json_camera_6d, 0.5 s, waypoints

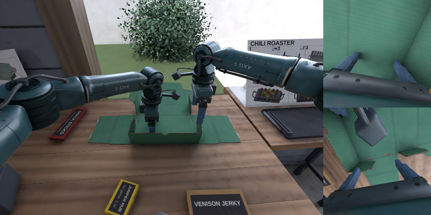R 130 12 571, 0 80 60, 3 -60 80, 100. L -33 74 616, 0 79 61, 0 61 -79, 99. Base. Camera 449, 0 -79 -61
{"right": {"position": [0.130, 0.012, 0.571], "rotation": [-1.000, -0.017, 0.023, 0.029, -0.598, 0.801], "gripper": 0.100}, "left": {"position": [-0.033, 0.074, 0.616], "rotation": [1.000, 0.002, -0.003, -0.004, 0.612, -0.791], "gripper": 0.099}, "base": [0.000, 0.000, 0.000]}

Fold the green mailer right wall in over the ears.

{"right": {"position": [0.133, -0.059, 0.630], "rotation": [-1.000, -0.016, 0.026, 0.029, -0.759, 0.650], "gripper": 0.100}, "left": {"position": [-0.033, 0.086, 0.623], "rotation": [1.000, 0.010, -0.008, -0.013, 0.612, -0.791], "gripper": 0.100}, "base": [0.000, 0.000, 0.000]}
